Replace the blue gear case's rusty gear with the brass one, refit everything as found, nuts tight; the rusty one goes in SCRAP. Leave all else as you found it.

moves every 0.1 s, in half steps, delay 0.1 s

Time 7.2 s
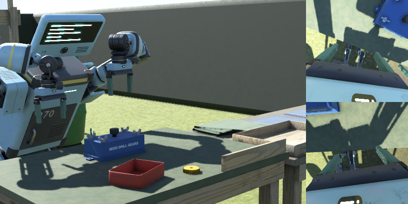C509 R398594726500600500437500422110e323523717 L462576776500600500437500422110e480536850

hold
B503499499
B513498495
B525496491
B537493486
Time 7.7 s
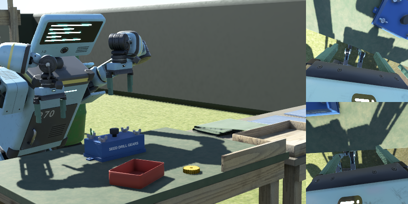C509 R398593723501600499437500423110e324523716 L463575773500600499437500423110e482536848

B547491483
B555489480
B559488478
B562488477
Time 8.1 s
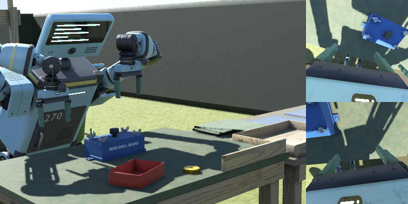C509 R407594701500600499432500427110e332523698 L475576746500600500432500427110e499536819

B561488478
B558489479
B552490480
B544491483
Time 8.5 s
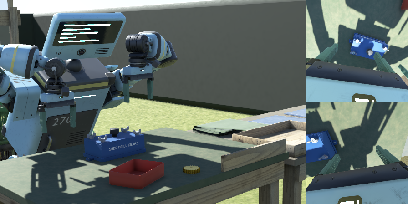C509 R414594680500600500428500431110e338523684 L484576721500600500428500431110e510536796

B535493487
B524496491
B511498496
hold
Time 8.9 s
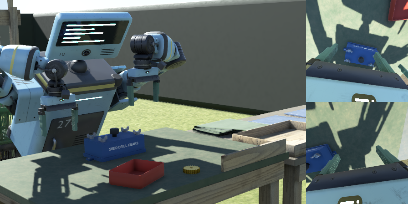C509 R418594667500600500425500434110e342523672 L489576705500600500425500434110e519536776

hold
hold
hold
hold
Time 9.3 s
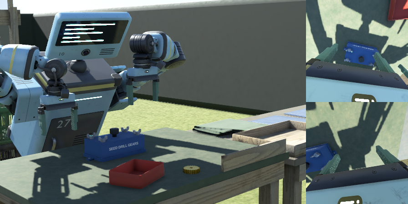C509 R417594668500600500425500434110e342523672 L488576706500600500425500433110e519536777

hold
hold
hold
R499500497
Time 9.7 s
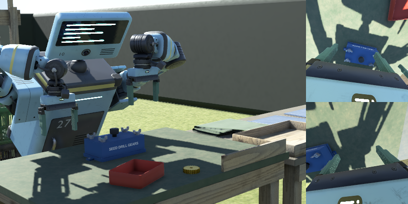C509 R417594668500600499425500434110e342523672 L488576706500600500425500433110e519536777

R495498496500502500500
R492496494498504499500
R489494490499506497500
R484492488499508497500e479500507
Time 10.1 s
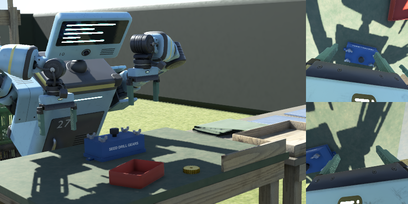C509 R415593666501600499423500436110e340523672 L488576706500600500425500433110e519536777

R478490485499510497500e475500510
R477488484499512497500e471502510
R474488481499512497500e468506511
R470488479500514496500e463508513
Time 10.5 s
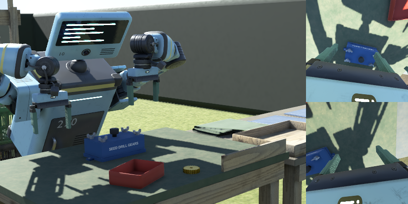C509 R411591663503600498419501441110e335523674 L488576706500600500425500433110e519536777

R466488479501516494500e458512513
R463488480501516494500e455516514
R463490480501516494500e455518514
R462492482502518492500e455522514
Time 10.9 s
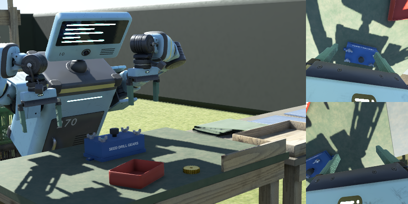C509 R404588659508600498413506451110e326526677 L488576706500600500425500433110e519536777

R461494483503518493500e454526513
R462498486504518491500e455532514
R464500487505516489500e456538512
R467502491507516490500e457542510
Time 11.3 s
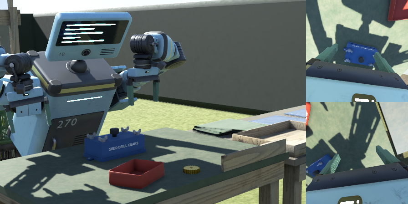C509 R395588655516599500408515465110e313535680 L488576706500600500425500433110e519536777

R470504494510514489500e461546508
R475508497510512489500e464550505
R481512498510512489500e470552501
R488516503511510487500
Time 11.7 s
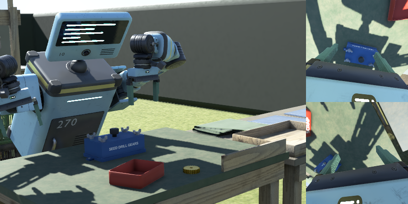C509 R390589654524597505406524475110e307543681 L488576706500600500425500433110e519536777

R495516506512506488500
R501516507512504488500e492556489
R507516508512502488500e494564486
R516516512512498490500e503564479
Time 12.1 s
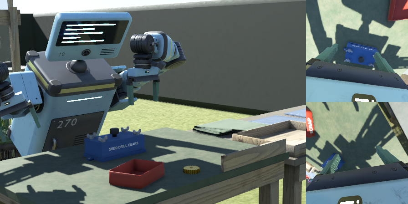C509 R389592656533594513408535482110e303555680 L488576706500600500425500433110e519536777

R522516515511496492500e511556477
R530514517511494492500e518552473
R535510519510490494500e526552470
R538508523509488495500e533546465
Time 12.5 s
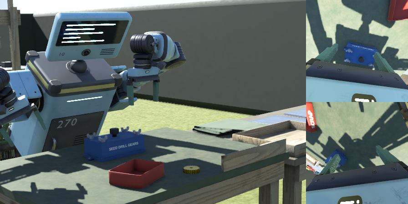C509 R396596660538589523412543480110e306571674 L488576706500600500425500433110e519536777

R541504522506488496500e536534466
R542500523505486498500e542524465
R543498525503484499500e546520465
R544494528500484500500e552512465
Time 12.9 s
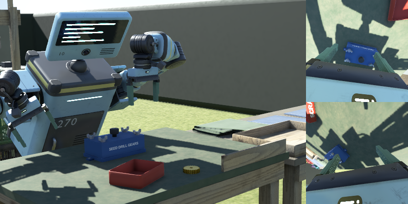C509 R404596664537588530415545474110e313576668 L488576706500600500425500433110e519536777

R544492528499484502500e551504467
R540492528497482505500e553496468
R538490527495482506500e552492470
R536488526492484507500e555480473
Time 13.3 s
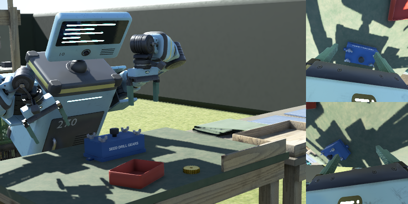C509 R414594671529590532418541460110e328577659 L488576706500600500425500433110e519536777

R533488525489484508500e549478477
R529488523489486508500e547474481
R525488521488488510500e548470483
R522488519487488509500e546466487
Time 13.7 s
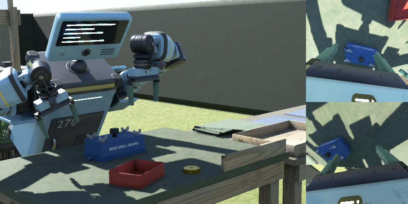C509 R420592676521594528420533450110e336573656 L488576706500600500425500433110e519536777

R520488519487488509500e541464489
R516488517487490509500e538464494
R514488513487492509500e535462497
R511490510485494508500e531462500
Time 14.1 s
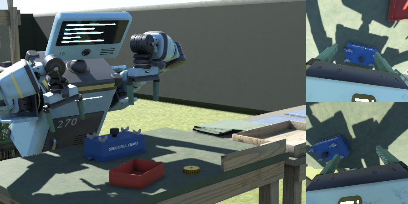C509 R424589680511598518423520440110e347563653 L488576706500600500425500433110e519536777

R509490509485494508500e529466501
R507490508488494507500e526470501
R506492505489496508500e521468503
R505492504490498506500e518470504
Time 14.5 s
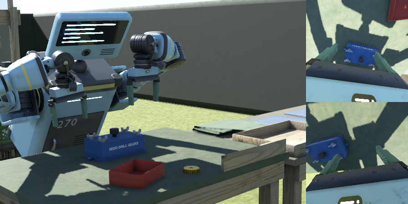C509 R426587681504600508424508435110e353556654 L488576706500600500425500433110e519536777

R503492504491498505500e513476504
R504494502491498505500e512480503
R502496501492498503500
R502496501495498502500
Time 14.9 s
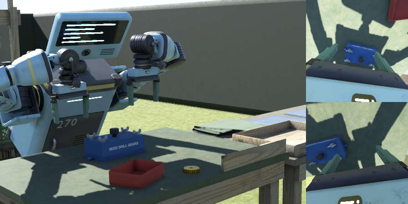C509 R427585682501600501425502434110e356551655 L488576706500600500425500433110e519536777

R500498500496500503500
hold
hold
R510502507500512500460 L492506512500514500460
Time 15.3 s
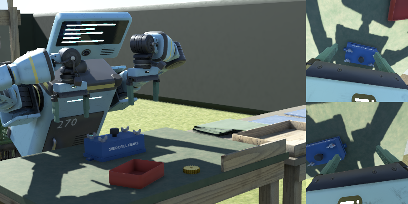C509 R427585682500600500425500434110e357551655 L488576706500600500425500433110e519536777

R520506514500528500460 L483514525500530500460
R535510524502546501460e531480504 L474524545500548500460
R549514532502562501460 L463532562500562500460
R560518540500570500470 L455536574500566500471
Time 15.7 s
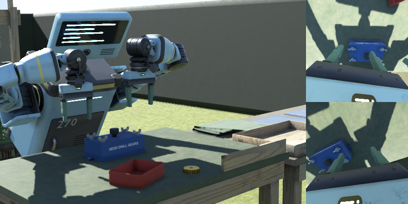C509 R434587687500600500408500462066e364547655 L483580716500600499407500462070e523539781

R565520545500572500500 L451538578502566501500e524518527
R564522542500572500500 L450540580502568501500e520518523
R557524539502572501500 L451540578502568501500e518522518
R542528529502566501500 L460544565502566501500e514528507
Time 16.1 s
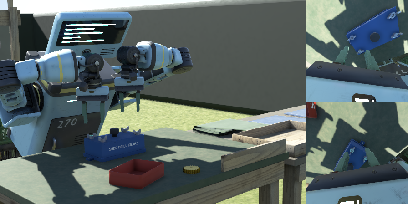C509 R447592696500600500401500515050e379543659 L472589733500600500401500513050e528544786

R527532518500558500500 L469544550502562501500e513528502
R513530506500538500500 L482540527502544501500e510526498
R504522502500516500500 L493530510500524500500e504520495
R500512500 L499518502500510500500
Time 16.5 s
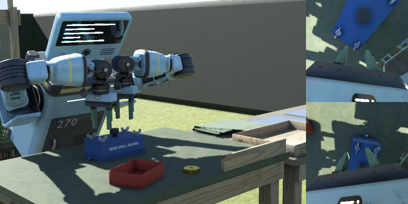C509 R451598698500600500410500543050e383543660 L468597740500600500411500546050e530549786

L500510500
hold
R500500500
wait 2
R499512502500502500500 L505508504
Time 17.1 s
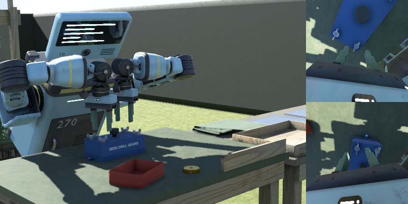C509 R451599699500600500410500543050e383543659 L468599740500600500412500547050e530550786

R500524504 L509518509
R501534503 L508530506
R501540503 L503536504
R500534500 L500530500
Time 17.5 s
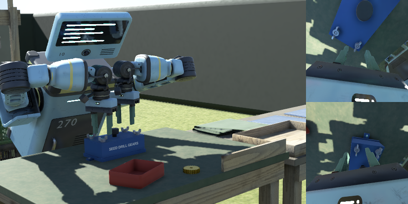C509 R451604699500600500410500544050e385546658 L469604741500600500412500547050e532554787

R500520500 L500520500
R500510500 L500512500
R500506500
hold
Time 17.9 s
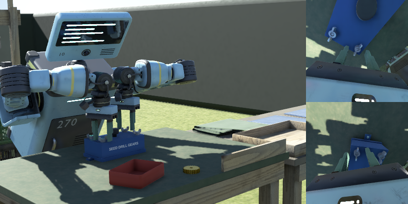C509 R451609699500600500410500544050e385548658 L469608741500600500411500547050e532555786

L500500500
R500500500500500500460 L500500500500500500460
R500500500500500500460 L500500500500500500460
R500500500500500500460 L500500500500500500460
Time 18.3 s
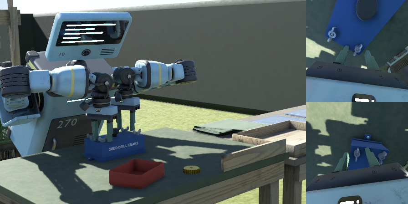C509 R451609699500600501410500544048e385548658 L469608741500600500412500547050e532555786

R500500500500500500467 L500500500500500500465
hold
hold
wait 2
R500500500500480500500 L500500500500482500500
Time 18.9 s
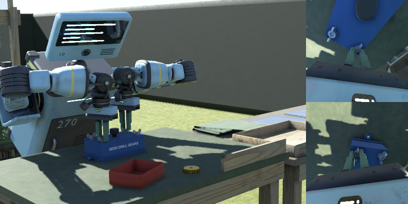C509 R451609699500600500410500544016e385548658 L469608741500600500412500547016e532555786

R500500500500456500500e502500501 L500500500500458500500
R500500500501430498500 L502500501500430500500
R500500500501408498500 L503500499501406498500e496476505
R500500500499398497500 L504500500501396498500
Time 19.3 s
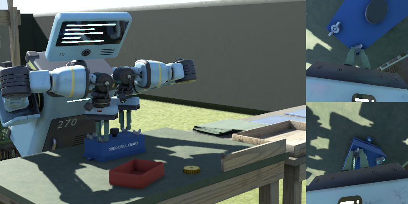C509 R451609699500600501400500506016e385550657 L468608741499600500400499510016e532553787

R500500500499396497500 L505500498499394497500
R500500500501398498500e500514496 L509500500499394497500e496474509
R500500500501396498500 L511500501499394497500e493470510
R500500500501396498500 L513500502502394496500e497472512
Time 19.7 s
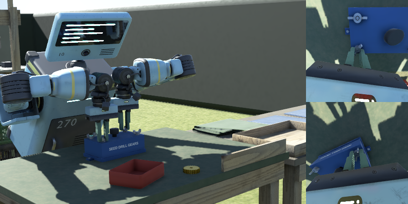C509 R451609699500600500425501434016e386554657 L467608741499600500422499437016e530547788

R498500499500404500500 L514500503502400496500e496478509
R498500499500440500500 L516500503502438496500e497482510
R498500499500478500500 L517500506503476495500e499490506
hold
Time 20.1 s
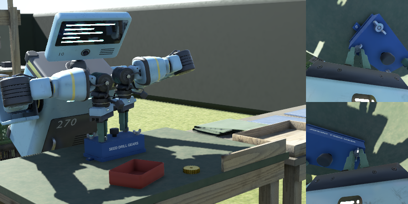C509 R451609699500600501472501404016e386556656 L467608740497600499468498405016e530544789

hold
L517500506503498495532
hold
R500500500
